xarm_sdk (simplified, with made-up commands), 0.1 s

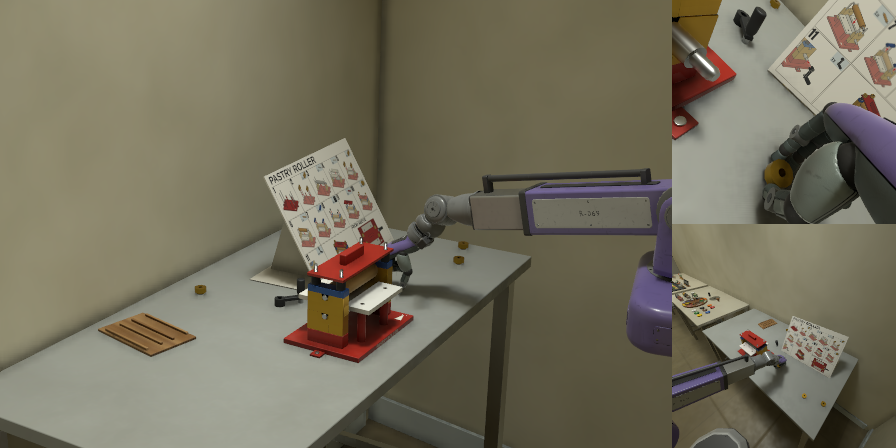R 701 -198 875, 0 0 -100, 100 -5 0, 20, tips 16 30 122, 23 65 123, 6 64 123, -9 31 76, -18 31 68. Base. Camera 73 1976 1800, 31 -89 -32, -94 -34 1
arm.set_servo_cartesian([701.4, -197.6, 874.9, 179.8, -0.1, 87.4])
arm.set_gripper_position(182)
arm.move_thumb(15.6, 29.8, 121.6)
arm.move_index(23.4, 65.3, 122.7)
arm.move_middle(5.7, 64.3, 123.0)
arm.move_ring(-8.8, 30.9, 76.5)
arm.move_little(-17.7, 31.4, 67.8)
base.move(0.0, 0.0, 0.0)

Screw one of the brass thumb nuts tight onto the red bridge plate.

arm.set_servo_cartesian([701.9, -197.0, 884.6, 179.7, -0.1, 87.4])
arm.set_gripper_position(45)
arm.move_thumb(17.2, 46.5, 115.6)
arm.move_index(22.5, 57.8, 121.2)
arm.move_middle(5.8, 55.3, 119.6)
arm.move_ring(-8.8, 29.9, 72.6)
arm.move_little(-15.7, 31.5, 63.9)
base.move(-0.1, 0.0, 0.0)
